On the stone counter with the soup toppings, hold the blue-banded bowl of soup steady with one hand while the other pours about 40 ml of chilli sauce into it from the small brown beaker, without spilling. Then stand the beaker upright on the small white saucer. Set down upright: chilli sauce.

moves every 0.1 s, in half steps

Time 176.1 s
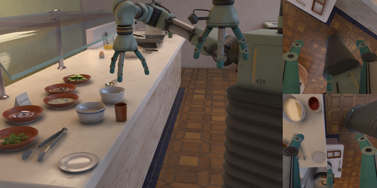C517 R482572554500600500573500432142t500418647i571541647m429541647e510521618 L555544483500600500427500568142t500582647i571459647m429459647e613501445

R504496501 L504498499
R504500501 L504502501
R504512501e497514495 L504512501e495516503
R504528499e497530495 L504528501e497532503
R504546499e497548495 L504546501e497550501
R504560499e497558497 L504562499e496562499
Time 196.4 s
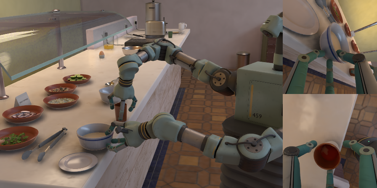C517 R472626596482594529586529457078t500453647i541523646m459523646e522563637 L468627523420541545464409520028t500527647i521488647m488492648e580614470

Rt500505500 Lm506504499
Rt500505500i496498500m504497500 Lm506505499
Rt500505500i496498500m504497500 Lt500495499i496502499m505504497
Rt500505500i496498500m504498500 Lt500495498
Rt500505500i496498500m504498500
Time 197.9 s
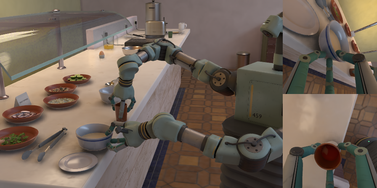C517 R472626596482594529586529457049t500467646i529516646m472516646e522563637 L468627523420541544464409520021t500526647i517489646m492494646e580614470

R504494501 Li500502499
R504484501498500499500
R503468503496500499500
R502434501m514493495
R502404492496500499500
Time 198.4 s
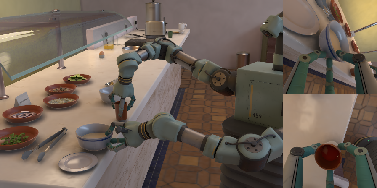C517 R472622596483595528586528457048t500468646i528517646m472516646e523561638 L468627523420541544464409520021t500526647i517490645m492494646e580614470

R497382470490502499500
R489378444482502498500
R479398416471502499500
R472426397465500499500
R469454387458500499500
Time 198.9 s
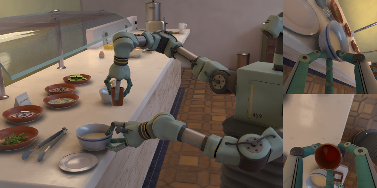C517 R468602585484598516586521453048t500468646i528517646m472516646e521553631 L469627523420541544464409520021t500526647i517490645m492494646e580614470

R469472387454502500500
R469486387449502501500
R470492390449502501500t500511497m514492495
R469498387449502501500
R469502385451502501500
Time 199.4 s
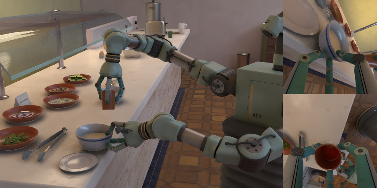C517 R461600561485598485585505448048t500468646i528517646m473516646e513558625 L468627523420541544464409520021t500526647i517490645m492494646e580614470

R467506380451502501500
R467508374454502500500
R466510370462502500500e463504440
R467508372470502501500
R475506389480502502500
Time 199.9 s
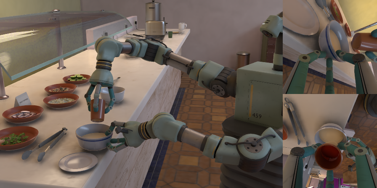C517 R454602536485590459585490448048t500468646i529517646m473516646e507559615 L468627523420541544464409520021t500526647i517490645m492494646e580614470

R483502415
R492498447
hold
hold
hold
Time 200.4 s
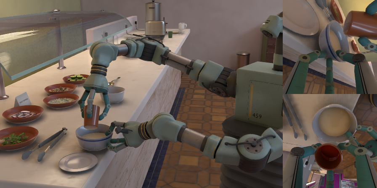C517 R451603525484588455585488448048t500468646i529517646m473516646e504557608 L468627523420541544464409520021t500526647i518490645m492494646e580614470

hold
hold
hold
hold
hold
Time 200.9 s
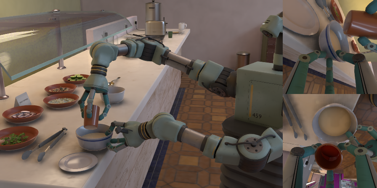C517 R451603525484588455585488448048t500468646i529517646m473516646e504557608 L468627523420541544464409520021t500526647i518490645m492494646e580614470

hold
hold
hold
R503496497492500499500
R503496497485500500500
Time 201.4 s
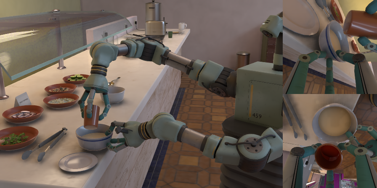C517 R451603525484587454585488448048t500468646i529517646m473516646e504557608 L468627523420541544464409520021t500526647i518490645m492494646e580614470

R501498496475500500500
R499498496468500500500
R499498496464500501500
R499498496464502501500
R503496499464502501500
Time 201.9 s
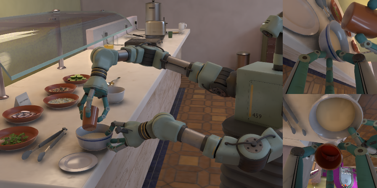C517 R450604523484577438584478451048t500468646i529516646m473516646e504565615 L468627523420541544464409520021t500526647i518490645m492494646e580614470

R503494503464500501500
R504492506462500500500
R506492508463500499500
R506490508465500499500
R504488508468500500500
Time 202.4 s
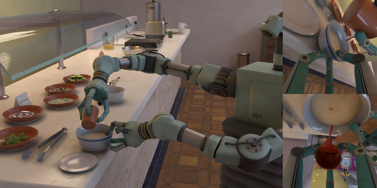C517 R450603523484559421584466458048t500468646i529516646m473516646e506576622 L468627523420541544464409520021t500526647i518490645m492494646e580614470

R504490506475500500500
R505490504483500501500
R505492504489500501500
hold
hold
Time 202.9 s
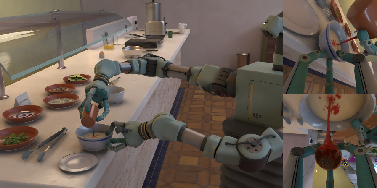C517 R450602524484549414584462462048t500468646i529516646m473516646e508580626 L468627523420541544464409520021t500526647i518490645m492494646e580614470

hold
hold
hold
hold
hold
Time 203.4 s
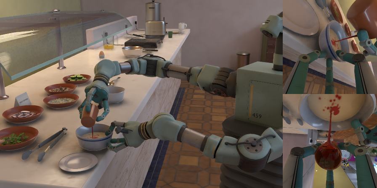C517 R450602524484549414584462462048t500468646i529516646m473516646e508580626 L468627523420541544464409520021t500526647i518490645m492494646e580614470

hold
R506494500
hold
hold
R505496497508500501500
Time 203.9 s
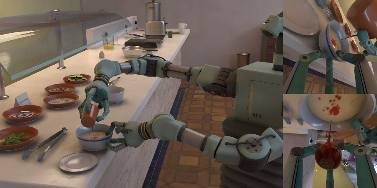C517 R450602524484549414584462462048t500468646i529516646m473516646e508580626 L468627523420541544464409520021t500526647i518490645m492494646e580614470

R506498496519500500500
R506500494534500500500
R507500492542500501500
R504498493548500501500
R504496493550500501500
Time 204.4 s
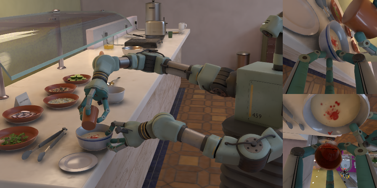C517 R450603523484565426584470456048t500468646i529516646m473516646e506572620 L468627523420541544464409520021t500526647i518490645m492494646e580614470

R504492495548500501500e481430433
R506490496542502501500
R505492497529502501500
hold
R504494501
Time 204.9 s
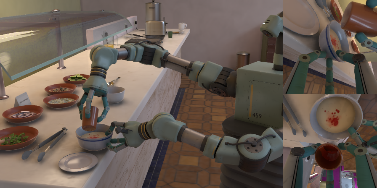C517 R450604522484582445584483449048t500468646i529516646m473516646e503561610 L468627523420541544464409520021t500526647i518490645m492494646e580613470

hold
hold
hold
hold
hold
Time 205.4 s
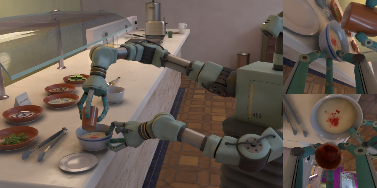C517 R450603522484583446584483449048t500468646i529516646m473516646e503561610 L468627523420541544464409520021t500526647i518490645m492494646e580613470

R506494500
R506496500
hold
R506496500
hold
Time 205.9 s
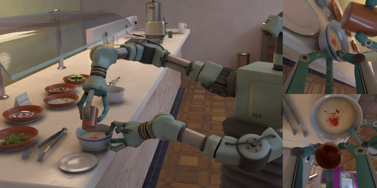C517 R450604522484582446584483449048t500468646i529516646m473516646e503561610 L468627523420541544464409520021t500526647i518490645m492494646e580614470

hold
hold
hold
hold
hold
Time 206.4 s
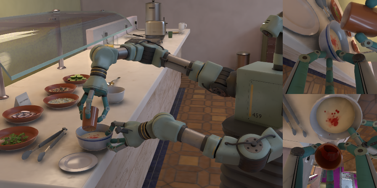C517 R450604522484583446584483449048t500468646i529516646m473516646e503561610 L468627523420541544464409520021t500526647i518490645m492494646e580613470

hold
hold
hold
hold
hold
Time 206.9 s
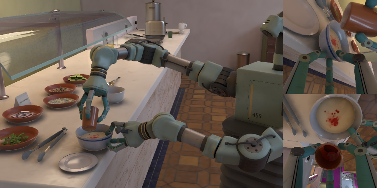C517 R450604522484582446584483449048t500468646i529516646m473516646e503561610 L468627523420541544464409520021t500526647i518490645m492494646e580613470

hold
R497488491504490499500 Lt500498499i499500500
R490482478510482501500 Lt500499500i499500500m501500500
R482478465516470501500 Lt500502500i501499500m499499500
R479478455522464503500 Lt500503500i503499500m497498500
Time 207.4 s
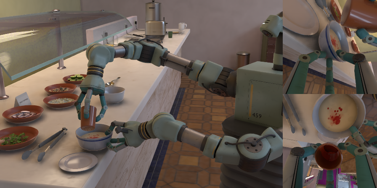C517 R448602520488585448588485455048t500468646i529516646m473516646e502557604 L468627523420541544464409520022t500528647i517490645m492494646e580613470

R477480453523458505500 Lt500504499i505498500m496498500
R480484452525456506500 Lt500507499i508496500m488494500
R483490455525456508500 Lt500508500i508495501m482491501
R487494456524456510500 Lt500503500m484492501
R488498458524456512500 Lt500498500i504497501
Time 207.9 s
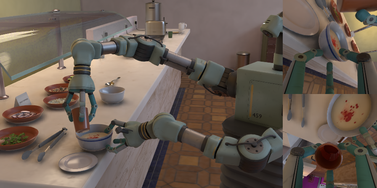C517 R444601512497592460597493477048t500468646i529516646m473516646e499551580 L469627523420541544465409520044t500536647i526486646m479487646e580614470

R489500461521456513500
R493504464521456513500
R496508467520456515500 L506494500
R499512470522456517500 L508488501
R500514473521454519500 L511476497
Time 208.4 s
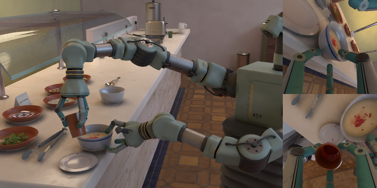C517 R441603504499597476599504510048t500468646i529516646m473516646e500552560 L469627523420541544465409520050t500533647i528484646m472483647e580614469

R503516476519454519500e503526438 L517460493
R507516479517456520500e499526458 L525448489
R509520480517456520500e500520475 L539444483
R509520484514456521500 L550448476
R511520487514456523500 L560456471
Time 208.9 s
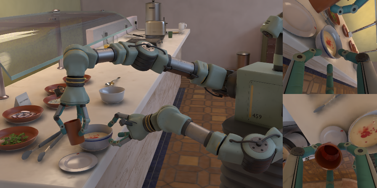C517 R441607500492599486590513541048t500468646i529517646m473516646e500554554 L473618521420541544465409520050t500533647i528484646m472483647e582610463

R512522489512456523500 L567468467
R516524490510454522500 L572478466
R515526492509454524500 L572482464
R514528494507456523500 L568488465
R514532496505458523500 L563490468
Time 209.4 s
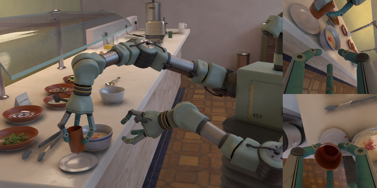C517 R442613498480597489570522568048t500468646i529517646m473516646e500552559 L486614514420541544465409520050t500533647i528484646m472483647e589611450

R515532499504460520500 L550492476
R513532500503462518500 L537494482
R511534499500468513500 L524496491
R508538501500476506500
R506536502e488532505
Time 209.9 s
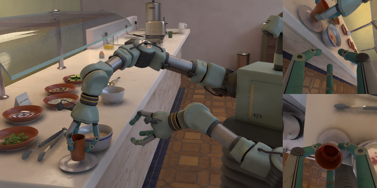C517 R443621497472595485549527583048t500468646i529517646m473516646e498554565 L493613510420541544465409520050t500533647i528484646m472483647e594612445

R504528501500492500500
R504516501
hold
hold
hold
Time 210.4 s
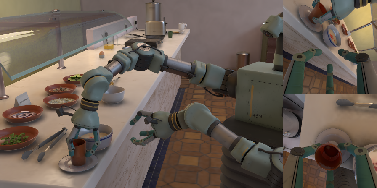C517 R443625497473595484546527584048t500468646i529517646m473516646e497557566 L493613510420541544465409520050t500533647i528484646m472483647e594612445

hold
hold
hold
hold
hold
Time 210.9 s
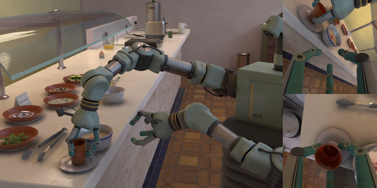C517 R443625497473595484546527584048t500468646i529517646m473516646e497557566 L493613510420541544465409520050t500533647i528484646m472483647e594612445

hold
R504500501t500506498i491495497m509495497
Rt500501500i498499500m502499500
Rt500499500i501501500m499501500
Rt500498500i502501500m498501500
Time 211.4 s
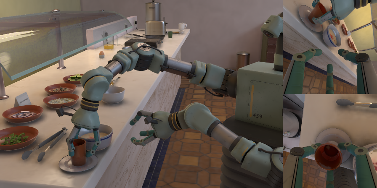C517 R443625497473595484546527584051t500467646i530517646m472517647e497557566 L493613510420541544465409520050t500533647i528484646m472483647e594612445

Rt500497500i503502500m497502500
Rt500494500i505503500m494504500
R503496499499500502500t500486500i511507500m487507500
R504496499
Ri507504500
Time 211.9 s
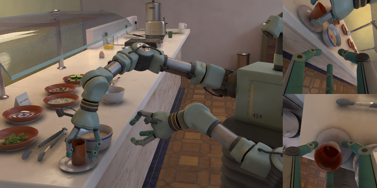C517 R443625497473595484546528584075t500454646i539523646m461523647e497557566 L493613510420541544465409520050t500533647i528484646m472483647e594612445

R504496501
hold
hold
R504488501
R504470501
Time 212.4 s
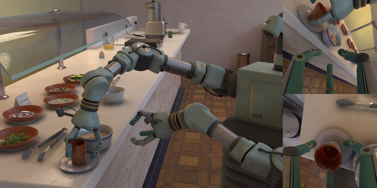C517 R443625497472595484546528584081t500452646i542524646m458524646e497557566 L493613510420541544465409520050t500533647i528484646m472483647e594612445

R506444500
R506412500
R510388503
R511372504
R513374506
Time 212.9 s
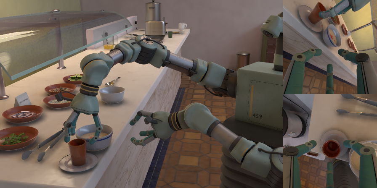C517 R444609497472595484546528584081t500452646i542524646m458524646e500549566 L493613510420541544465409520050t500533647i528484646m472483647e594612445

R513392504
R511420506e514476483
R510452503
hold
hold
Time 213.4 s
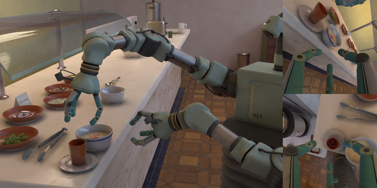C517 R445595498472595484546528584081t500452646i542524646m458524646e504543565 L493613510420541544465409520050t500533647i528484646m472483647e594612445

R504494501
hold
hold
hold
hold
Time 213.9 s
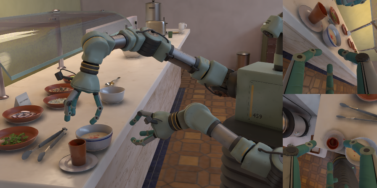C517 R445594498472595484546528584081t500452646i542524646m458524646e504543565 L493613510420541544465409520050t500533647i528484646m472483647e594612445

R503498503
hold
hold
R504496501
hold
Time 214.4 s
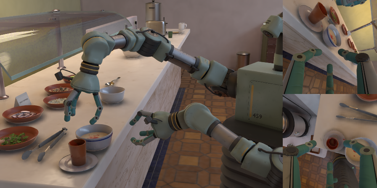C517 R445594498472595484546528584081t500452646i542524646m458524646e504543565 L493613510420541544465409520050t500533647i528484646m472483647e594612445

hold
R506498508501502498500t500493500i506503500m494503500
R508500515501504498500t500485500i513507500m487507500
R510502528501508496500t500481500i519511500m481511500
R513506540504512495500t500474500i522513500m478513500 L504496501
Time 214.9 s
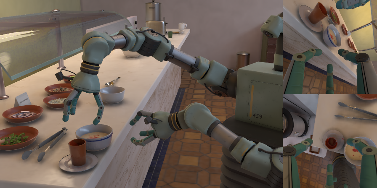C517 R445595500473595485548527583108t500438646i554531647m446531647e504543566 L493613510420541544465409520050t500533647i528484646m472483647e594612445

R515508547504514493500i517510500m483510500
R514510549505516491500t500489500
R515510547506518489500t500496500
R513510544506520489500t500499500
R514512542506520489500
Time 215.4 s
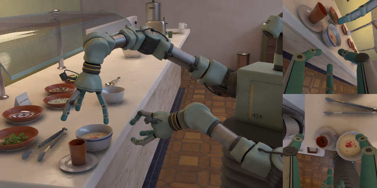C517 R447597509477597491558521578142t500418647i571541647m429541647e504542572 L493613510420541544465409520050t500533647i528484646m472483647e594612445

R514512540506520489500
R514514540506520489500
R513514540506518489500
R513516540506518489500
R512516542506518489500
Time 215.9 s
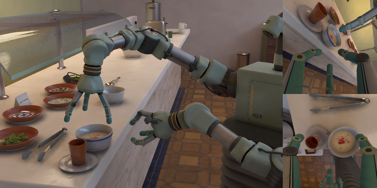C517 R449600517484599497570514571142t500418646i571541647m429541647e504542575 L493613510420541544465409520050t500533647i528484646m472483647e594612445

R513518544505520491500
R513520544503518490500e491518522
R513522544503516490500
R514522542502514492500
R512518535504510495500
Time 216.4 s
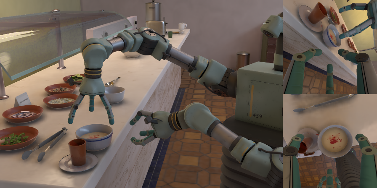C517 R451605526490600501578507562142t500418646i571541647m429541647e503544581 L493613510420541544465409520050t500533647i528484646m472483647e594612445

R510512528
hold
R506502508
hold
hold
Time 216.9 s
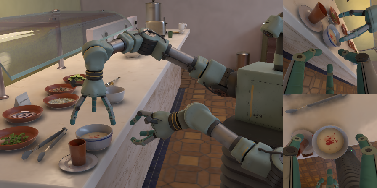C517 R452607530491600502580506560142t500418646i571541647m429541647e503545583 L493613510420541544465409520050t500533647i528484646m472483647e594612445

hold
hold
R504506501
R506518502
R504534499
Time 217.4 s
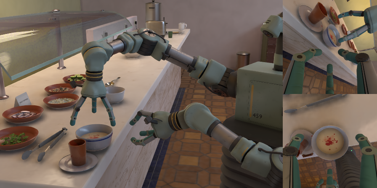C517 R452608530492600502580506560142t500418646i571541647m429541647e502546584 L493613510420541544465409520050t500533647i528484646m472483647e594612445

R504544499
R504548499
R504548501
R504542501
R504536501
